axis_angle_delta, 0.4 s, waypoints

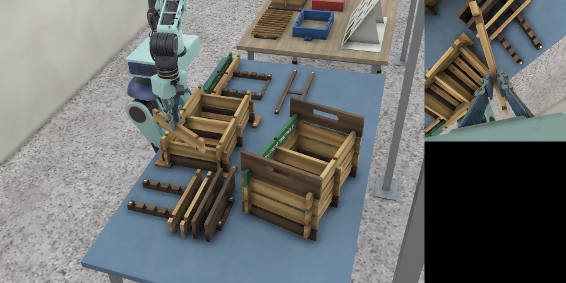R 281 -495 1025, -1 -2 -100, -44 -90 2, 11. Base. Camera 912 -1645 1944, -32 73 -61, 93 35 -7

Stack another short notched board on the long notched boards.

position: 1.3 4.1 -1.4; rotation: 0.00 0.01 1.00 21.1; gripper: 0.0
base: 0.0 0.0 0.0
